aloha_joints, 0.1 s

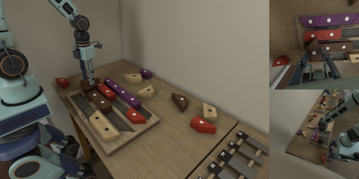R joints -20 8 -17 138 5 38 -12, 320 24 113, -6 1 -100, 20 -98 -2, 49. Torso joints 383. Base. Camera 75 -695 537, 50 65 -57, 78 -62 -3
[-0.357, 0.135, -0.300, 2.405, 0.081, 0.669, -0.206, 0.35, 0.383, 0.000, 0.000, 0.000]

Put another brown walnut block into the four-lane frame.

[-0.289, 0.144, -0.393, 2.401, 0.082, 0.675, -0.026, 0.29, 0.383, 0.000, 0.000, 0.000]
